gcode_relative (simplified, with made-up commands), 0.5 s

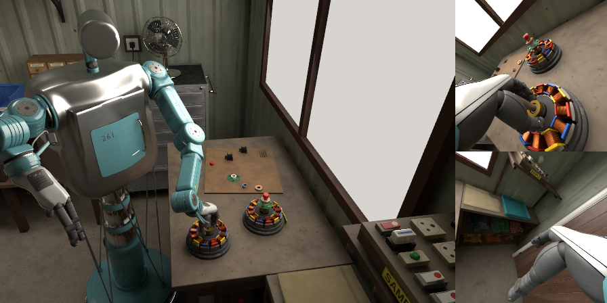R 451 -375 437, 0 0 -100, 100 0 0, 96, tips 15 -12 123, 21 106 124, 4 106 125. L 469 79 79, -1 0 -100, 9 -100 0, 38, tips 15 -20 124, 23 -73 125, 6 -73 125. Base. Camera 1038 -567 960, -51 67 -54, 79 62 2

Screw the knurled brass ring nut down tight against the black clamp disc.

T2 G91 G1 X0.9 Y-0.2 Z1.0 A0.0 B0.0 C8.6 S38.2
T2 M100 (index) 1.0 -0.9 0.0
T2 M100 (middle) 1.0 0.7 -0.1
